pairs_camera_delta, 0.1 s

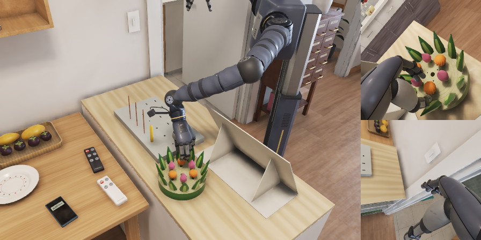R 102 -595 1632, -1 80 60, -100 -5 4, 96, tips 15 -12 123, 21 106 124, 4 106 125, -13 107 122, -28 104 102. L 0 134 1233, -1 79 61, -40 -57 72, 37, tips 15 -20 124, 24 -72 125, 6 -73 126, -10 -41 63, -22 -40 57. Base. Camera 959, 2 -80 -60

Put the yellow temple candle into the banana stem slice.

R: position x=+0 y=+0 z=+0 | L: position x=-20 y=-36 z=+5 rotation rx=-0.3 ry=+1.8 rz=+1.4 grip=+1 thumb thumb_x=+0 thumb_y=+0 thumb_z=+0 index index_x=+0 index_y=+0 index_z=+0 middle middle_x=+0 middle_y=+0 middle_z=+0 ring ring_x=+0 ring_y=+0 ring_z=+2 little little_x=+0 little_y=+0 little_z=+1 | base forward=+0 left=+0 turn_left=+0.0
